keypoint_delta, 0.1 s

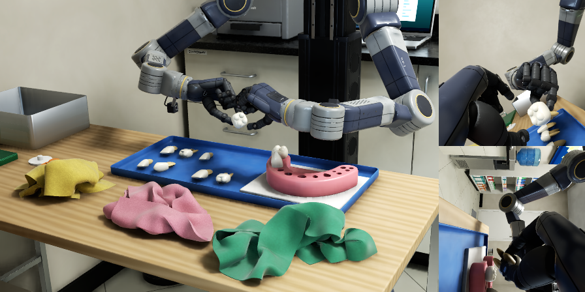R 20 449 1480, 51 53 -68, 86 -29 42, 0, tips 15 36 124, 16 56 125, 7 45 63, -10 43 56, -22 42 51. L 43 419 1417, -60 58 56, 45 82 -37, 31, tips 15 -15 124, 16 -79 125, 6 -43 75, -10 -40 66, -22 -39 59. Base. Camera 560, -1 33 94, 100 4 0

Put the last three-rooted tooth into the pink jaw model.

R502502503496496496496496495t501510497i502490496m500500500r500499500l500500500 L502502506494499494495498495t500500500i500499500m500500500r500500500l501500500 B500500500
